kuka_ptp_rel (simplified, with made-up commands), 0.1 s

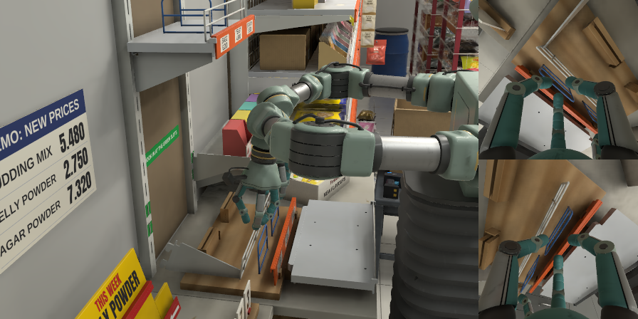R joints 91 22 -92 89 -124 108 32, 530 -85 926, -1 -1 -100, -100 -1 1, 37, tips 0 -26 147, 23 13 146, -23 13 147. L joints 97 24 -100 93 -124 102 23, 547 110 934, 12 9 -99, 96 -26 9, 25, tips 0 22 145, 17 -10 145, -17 -10 145. Torso joints 342. Base. Camera 325 1193 1517, 22 -91 -36, -97 -22 -3

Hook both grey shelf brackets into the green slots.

R: PTP_REL {A1 -0.02, A2 -0.03, A3 -0.01, A4 -0.06, A5 0.00, A6 -0.02, A7 -0.02}
L: PTP_REL {A1 0.75, A2 0.00, A3 -1.18, A4 0.74, A5 -1.03, A6 -0.75, A7 -2.22}
L: GRIP(32.6)
